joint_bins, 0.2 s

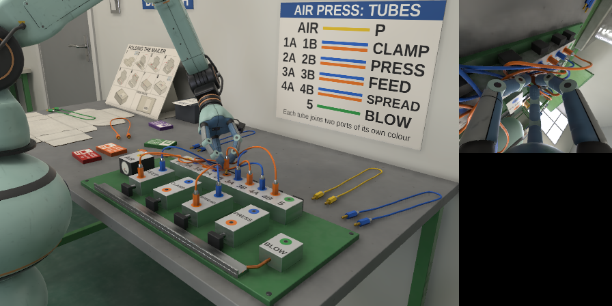R joints 14 47 100 -50 65 156, 351 -278 71, -49 -61 -62, -44 -45 78, 9, tips 0 -17 147, 11 1 145, -9 3 145. Torso joints 292. Base. Camera -382 -778 406, 78 52 -34, 55 -83 0

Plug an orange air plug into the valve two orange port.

131 126 130 131 121 123 0 128 128 128 128 128 128 128 128 128 128 128 128 128
